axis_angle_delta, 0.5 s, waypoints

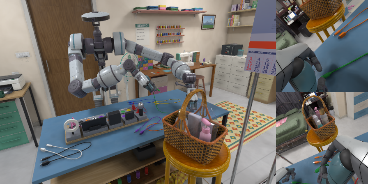R 632 382 209, -1 75 -66, 96 -19 -23, 0, tips 24 49 133, 27 69 136, 8 55 84. L 653 648 16, 0 0 -100, -100 9 0, 8, tips 24 -38 133, 26 -79 136, 8 -54 93. Base. Camera 1617 83 576, -92 16 -35, 19 98 -4

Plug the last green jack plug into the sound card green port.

right position: 0.0 0.0 0.0; thumb: 0.0 0.4 -0.2; index: 0.1 -0.4 -0.2; middle: 0.0 0.0 0.0
left position: 0.0 0.0 -2.2; rotation: -0.99 0.17 0.00 0.7; gripper: 0.9; thumb: 0.0 0.0 0.0; middle: 0.1 0.0 0.0
base: 0.0 0.0 0.0
